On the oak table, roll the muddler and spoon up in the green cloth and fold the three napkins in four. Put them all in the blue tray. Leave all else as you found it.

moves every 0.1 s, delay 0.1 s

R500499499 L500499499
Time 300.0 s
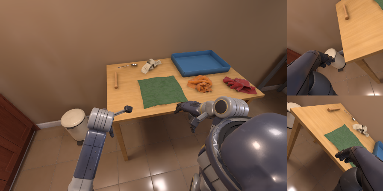C546 R547627332500600500453500588096t515488623i521606624m504606625r487607622l472604602e552636266 L457637332500600500547500412096t515512623i521394624m504394625r487393622l472396602e449630247 E472546

E510505
E535518
L499500498 E566534
R499499498 E589545
E593547
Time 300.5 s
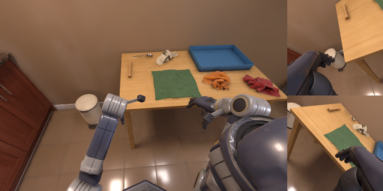C551 R565625324500600500469500595096t515488623i521606624m504606625r487607622l472604602e557634258 L475635339500600500531500405096t515512623i521394624m504394625r487393622l472396602e453628257 E482551

E575537
hold
hold
hold
hold
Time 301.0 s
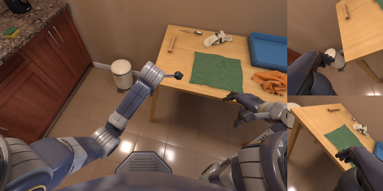C560 R590622301500600500500500600096t515488623i521606624m504606625r487607622l472604602e563631241 L510633344500600500500500400096t515512623i521394624m504394625r487393622l472396602e463625272 E500560

hold
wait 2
B501499500
B505496498
B512492495
B519486492
